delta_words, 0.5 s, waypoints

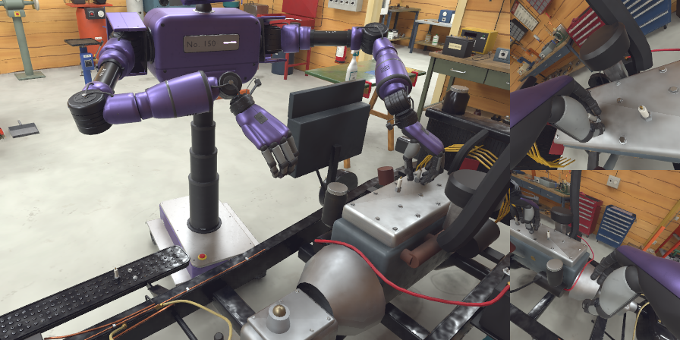R 122 657 1291, 25 95 19, 69 -3 -72, 66, tips 26 36 218, 37 128 220, 7 128 219, -22 129 212, -48 132 191. L 728 779 1441, 1 100 3, -91 -1 42, 26, tips 26 -56 218, 36 -108 219, 7 -108 219, -22 -109 213, -48 -112 191. Camera 1677, 2 47 88, 100 -5 0

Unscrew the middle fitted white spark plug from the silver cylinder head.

R right 0 tipaway 0 open 1t500499500i500499500m500500500l500500500 L left 2 up 1 away 3 tipnear 2 cw 33 tipleft 1 close 1t500500499i500500500m500500499r500501500
